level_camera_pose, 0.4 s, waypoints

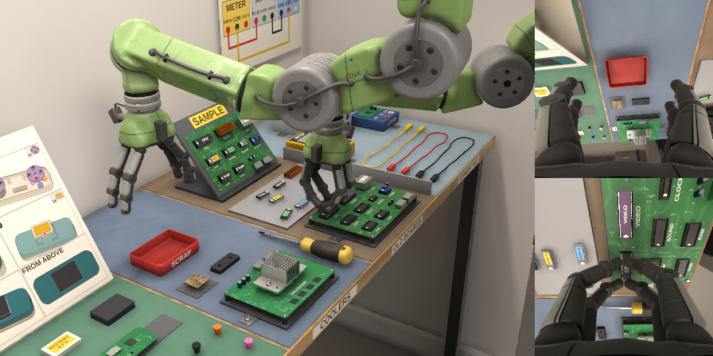R 104 598 1149, 0 100 0, 82 0 -57, 1, tips 18 -9 145, 18 8 144, -18 8 145, -18 -9 145. L -216 499 1021, 0 100 0, 66 0 75, 126, tips 18 74 147, 18 -74 147, -18 -74 147, -18 74 147. Base. Camera 647, -1 43 90, 100 3 0
R526649537500600500582500443001t500500500i500500500m500500500r500500500 L446625505500600500566500575126t500500500i500500500m500500500r500500500 B500500500

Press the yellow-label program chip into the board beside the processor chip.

R513644547500600500582500443022t500490502i500511502m500511502r500490502 L447624505500600500566500575126 B499500500
